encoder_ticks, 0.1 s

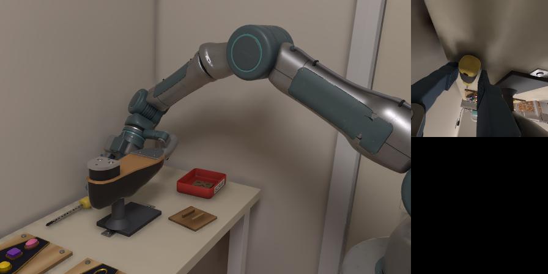R joints 7 59 63 41 73 -117, 720 77 22, -6 64 -76, -100 -4 4, 41. Torso joints 82. Camera 50 686 438, 52 -80 -28, -83 -55 4
2124,2720,2770,2520,2873,721,41,82

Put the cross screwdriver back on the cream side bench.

2124,2701,2768,2516,2888,736,41,82
